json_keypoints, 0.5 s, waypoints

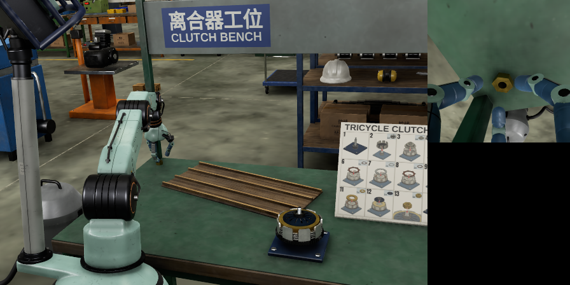R 686 244 43, 22 7 -97, -60 80 -7, 44, tips 0 -30 147, 26 15 146, -26 15 147. Base. Camera -990 -679 772, 87 35 -34, 35 -93 -7
{"arm": {"points": [659.8, 234.9, 159.8, 704.9, 217.9, 45.3, 666.7, 269.2, 40.6], "thumb": [0.0, -30.0, 146.6], "index": [26.1, 15.2, 146.4], "middle": [-26.1, 15.0, 146.6]}, "base": [0.0, 0.0, 0.000]}

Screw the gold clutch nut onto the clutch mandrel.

{"arm": {"points": [661.9, 239.3, 156.4, 705.1, 223.6, 41.4, 670.3, 273.0, 37.6], "thumb": [0.0, -28.0, 145.6], "index": [24.1, 14.2, 145.4], "middle": [-23.1, 14.0, 145.6]}, "base": [0.0, 0.1, 0.000]}
